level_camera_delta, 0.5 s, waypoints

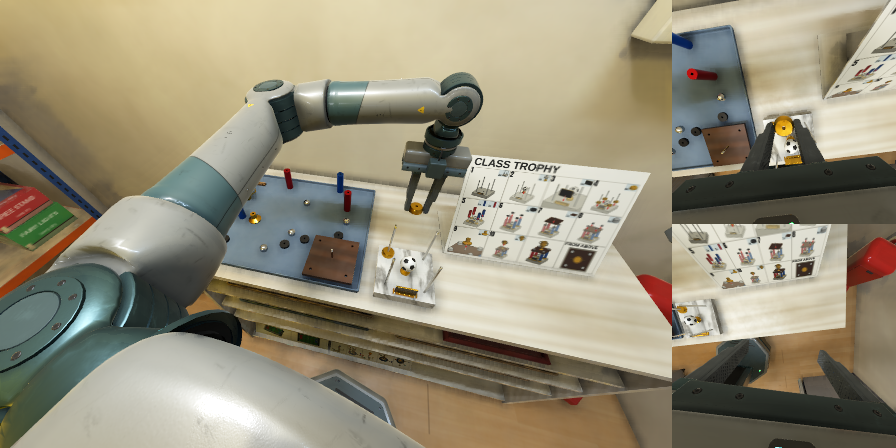R 548 249 166, 0 100 0, 88 0 -47, 128. L 211 412 421, 0 100 0, 98 0 -21, 37. Head 28 49. Camera 604, 0 75 66, 100 0 0

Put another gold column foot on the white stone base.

R500500500 L550484451500500499490
